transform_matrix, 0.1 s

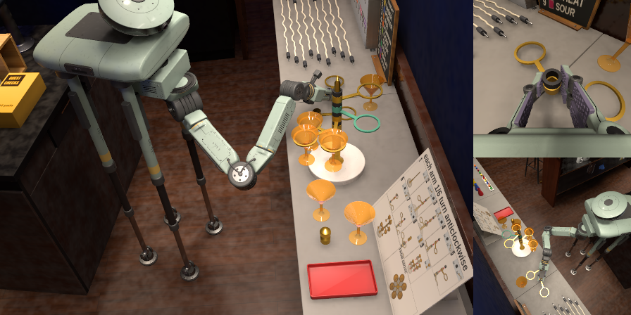R 694 325 903, 35 75 -56, 91 -42 1, 29. Base. Camera 1134 -1266 2209, -35 62 -70, 92 38 -12
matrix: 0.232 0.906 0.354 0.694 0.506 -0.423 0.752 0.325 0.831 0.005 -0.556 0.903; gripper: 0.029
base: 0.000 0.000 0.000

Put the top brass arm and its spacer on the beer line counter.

matrix: 0.232 0.906 0.354 0.694 0.506 -0.423 0.752 0.324 0.831 0.005 -0.556 0.891; gripper: 0.000
